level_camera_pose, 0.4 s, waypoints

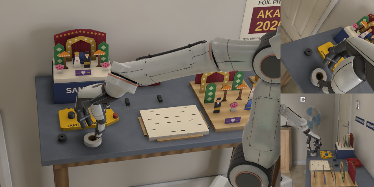R -112 962 1168, 0 100 0, -61 0 79, 45, tips 21 33 176, 33 100 178, 9 100 178, -14 58 93, -30 56 85. Camera 1025, 3 58 82, 100 -4 0
R472741542500600500439500579045t500500500i500500500m500500500r500500500l500500500

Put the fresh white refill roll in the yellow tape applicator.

R472751542500600500439500579073t500486500i500514500m500514500l501500499
